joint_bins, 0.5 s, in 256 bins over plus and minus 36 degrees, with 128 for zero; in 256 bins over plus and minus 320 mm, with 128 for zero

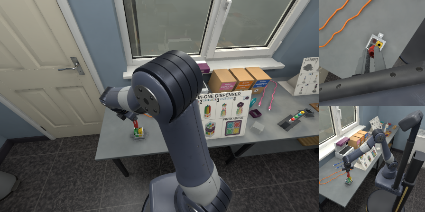R joints -42 33 90 -24 58 100, 445 238 210, 25 -24 -94, -70 -71 0, 12. Torso joints 531. Base. Head -6 49. Camera 19 147 774, 66 -7 -75, -10 -99 0

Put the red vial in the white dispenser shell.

140 135 129 128 116 120 1 128 128 128 128 128 128
